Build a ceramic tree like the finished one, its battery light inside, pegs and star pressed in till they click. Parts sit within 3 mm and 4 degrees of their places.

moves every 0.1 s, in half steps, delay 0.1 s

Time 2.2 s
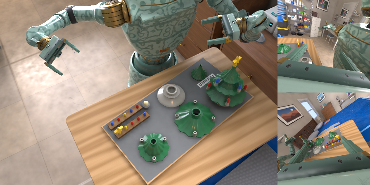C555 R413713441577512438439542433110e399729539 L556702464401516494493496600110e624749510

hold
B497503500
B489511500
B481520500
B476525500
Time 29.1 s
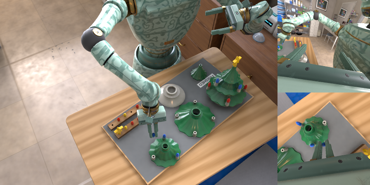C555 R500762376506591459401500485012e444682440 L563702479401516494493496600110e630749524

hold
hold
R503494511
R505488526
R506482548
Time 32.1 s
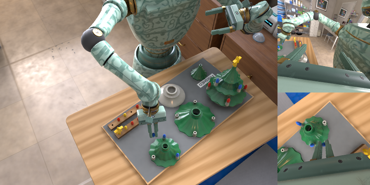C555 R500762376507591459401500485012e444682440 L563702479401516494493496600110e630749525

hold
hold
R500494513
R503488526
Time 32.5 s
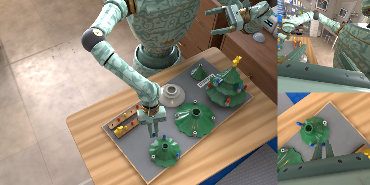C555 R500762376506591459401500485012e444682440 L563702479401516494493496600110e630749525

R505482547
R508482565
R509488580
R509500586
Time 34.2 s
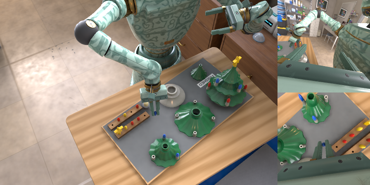C555 R503761401506591459401500485012e439675444 L563702479401516494493496600110e630749525

R491488420
R488500415
R491508424
R493514441
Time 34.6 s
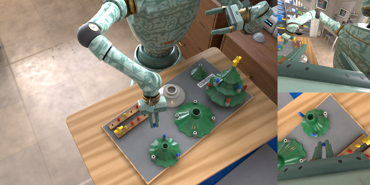C555 R501759386506591459401500485012e441677442 L563702479401516494493496600110e630749525

R494512458
R497508474
R499504489
R499500498
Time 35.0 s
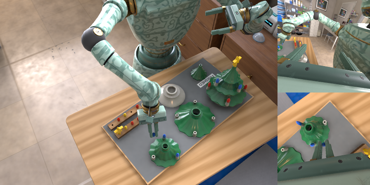C555 R500762376506591459401500485012e445681440 L563702479401516494493496600110e630749525

hold
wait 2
R500494513
R501490525
R501484544
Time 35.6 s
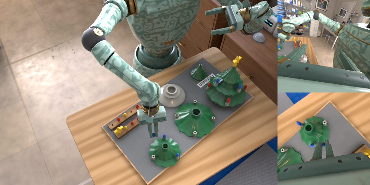C555 R500762377507591458401500485012e444681440 L563702479401516494493496600110e630749525

R502480563
R504488578e470482516
R504498585
R502510576
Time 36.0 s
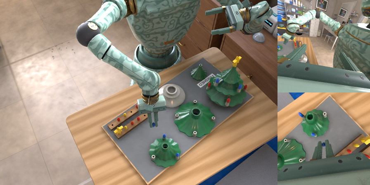C555 R501759389506591458401500485012e439676443 L563702479401516494493496600110e630749525

R502516561
R502516542
R501510525
R500504513
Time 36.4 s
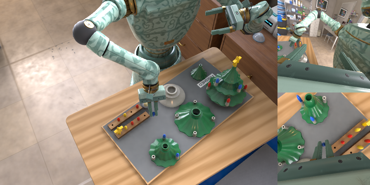C555 R501762402506591458401500485012e437676445 L563702479401516494493496600110e630749525

hold
hold
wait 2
R490496505500498500500
R476492511500494500500
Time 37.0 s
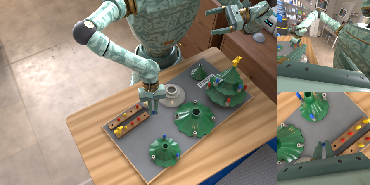C555 R501762404506591459401500485012e437676445 L563702479401516494493496600110e630749525

R457486518500490500500
R439480523500486500500
R424474529500482500500
R417470533500480500500
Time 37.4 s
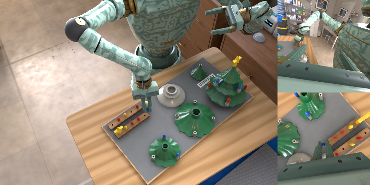C555 R492760407509591459402500478012e426675450 L563702479401516494493496600110e630749525

R412466536500478500500
R412464536501478502500e395564600
R417466533501480502500
R424468531501480502500e432654592
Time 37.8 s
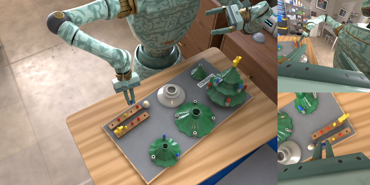C555 R474752414516590460407500463012e404683469 L563702479401516494493496600110e630749524

R438472527502482501500e464660573
R447478524502486501500e488618553
R459486517501492502500
R471490512501496502500
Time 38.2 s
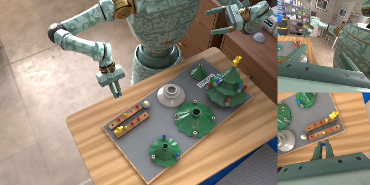C555 R462747419521590463412501452012e394713485 L562702479401516494493496600110e630749525

R484494506
hold
hold
hold
